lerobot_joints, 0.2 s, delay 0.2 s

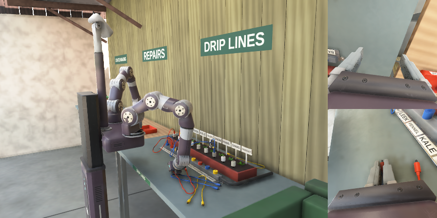R joints 49 57 35 96 57 50 -8, 284 -226 18, 15 80 -58, 98 -19 0, 11. L joints 43 25 20 108 0 27 -43, 323 433 155, 0 0 -100, 0 100 0, 94. Torso joints 773. Base. Camera -391 -1460 636, 45 88 -17, 89 -46 -4
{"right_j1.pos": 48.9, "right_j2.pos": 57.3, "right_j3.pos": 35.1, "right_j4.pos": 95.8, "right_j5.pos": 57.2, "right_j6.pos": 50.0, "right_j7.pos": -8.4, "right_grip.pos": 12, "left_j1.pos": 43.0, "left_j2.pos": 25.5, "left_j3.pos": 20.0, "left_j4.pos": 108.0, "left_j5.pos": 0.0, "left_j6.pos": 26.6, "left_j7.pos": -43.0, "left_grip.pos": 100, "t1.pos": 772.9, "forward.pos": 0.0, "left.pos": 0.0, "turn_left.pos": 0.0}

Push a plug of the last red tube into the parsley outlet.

{"right_j1.pos": 42.3, "right_j2.pos": 44.4, "right_j3.pos": 34.3, "right_j4.pos": 107.8, "right_j5.pos": 63.3, "right_j6.pos": 40.0, "right_j7.pos": -14.9, "right_grip.pos": 0, "left_j1.pos": 43.0, "left_j2.pos": 24.9, "left_j3.pos": 21.3, "left_j4.pos": 107.1, "left_j5.pos": 0.0, "left_j6.pos": 26.8, "left_j7.pos": -42.9, "left_grip.pos": 100, "t1.pos": 773.4, "forward.pos": -0.1, "left.pos": 0.0, "turn_left.pos": 0.0}
